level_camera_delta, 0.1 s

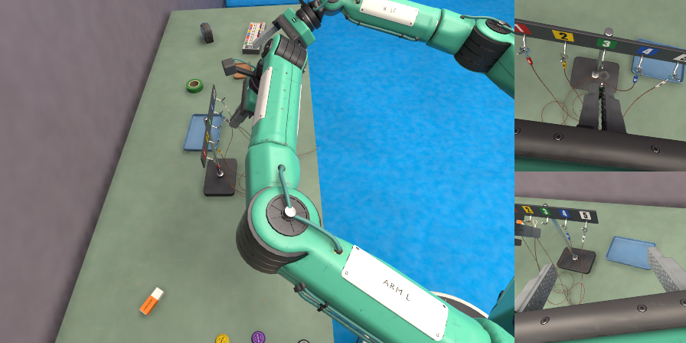R -15 525 768, -81 50 -31, -36 0 93, 110. L -93 580 589, -57 82 2, 4 0 100, 5. Camera 816, -6 80 60, 100 7 0

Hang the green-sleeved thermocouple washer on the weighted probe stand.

R500500500 L498503499500500500495
